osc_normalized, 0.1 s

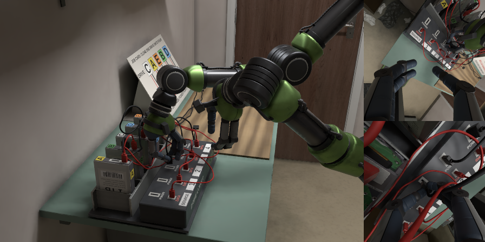R 629 104 106, -15 -13 -98, -66 -73 20, 3, tips 0 -1 142, 12 12 144, -12 24 147. L 471 222 256, 27 -27 -93, 52 -77 37, 31, tips 0 25 146, 12 -23 146, -12 -24 147. Base. Camera 332 1050 690, 23 -87 -43, -97 -25 -2

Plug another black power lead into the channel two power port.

[-0.004, -0.001, -0.010, 0.000, 0.000, 0.000, 1.00, 0.000, 0.000, 0.000, 0.000, 0.000, 0.000, 0.000, 0.000, 0.000, 0.000, 0.000, 0.000, 0.000, 0.000, 0.000, 0.50, 0.000, 0.000, 0.000, 0.000, 0.000, 0.000, 0.000, 0.000, 0.000, 0.000, 0.000, 0.000]
